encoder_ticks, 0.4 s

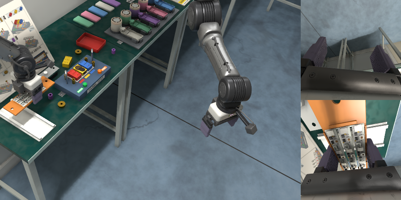R joints 12 65 -103 102 2 -36 -27, 62 -391 109, 0 1 -100, 86 51 0, 58. L joints 21 -2 -19 71 5 -91 19, 512 104 212, 0 0 -100, 0 -100 0, 94. Torso joints 687. Base. Camera 906 -474 1022, -53 39 -75, 48 87 12
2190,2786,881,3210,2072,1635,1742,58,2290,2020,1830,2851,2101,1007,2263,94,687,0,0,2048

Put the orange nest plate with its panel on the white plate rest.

2190,2707,884,2994,2101,1770,1721,47,2290,2019,1830,2850,2101,1008,2263,94,688,0,0,2048
